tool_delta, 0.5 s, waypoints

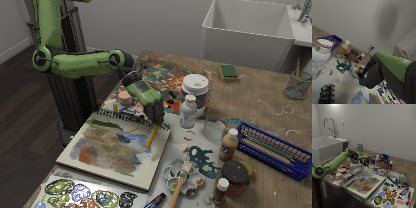R 8 532 524, 22 92 -31, 59 -38 -71, 5, tips 15 32 124, 16 58 125, 6 45 63, -10 43 57. Camera 1405, 1 66 75, 100 -1 0

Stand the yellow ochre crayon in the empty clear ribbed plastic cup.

R617576480513534536495t501509497i502489496m500500500r500500500
